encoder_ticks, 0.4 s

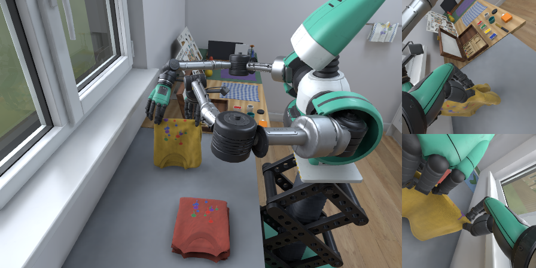R joints 86 36 -73 75 111 -61 -68, 605 -63 224, 25 16 -96, -7 99 15, 2, tips 15 35 125, 21 52 126, 8 52 127, -13 47 122, -28 49 109. L joints 103 25 -93 97 102 -57 -18, 449 -76 228, 3 8 -100, -5 100 8, 2, tips 14 -35 125, 21 -51 126, 5 -51 126, -13 -48 122, -28 -49 110. Torso joints 236. Base. Camera 356 834 783, 7 -83 -56, -99 -11 4
3022,2454,1215,2897,3313,1348,1272,2,15,35,125,21,52,126,8,52,127,-13,47,122,-28,49,109,3219,2329,989,3155,3209,1401,1847,2,14,-35,125,21,-51,126,5,-51,126,-13,-48,122,-28,-49,110,236,0,0,2048

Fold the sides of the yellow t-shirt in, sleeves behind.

3026,2473,1231,2982,3310,1374,1346,0,20,73,106,19,29,115,4,39,120,-13,47,122,-28,49,109,3255,2388,1010,3235,3226,1351,1874,0,19,-73,107,19,-30,116,5,-40,120,-13,-47,122,-28,-49,110,236,0,0,2048
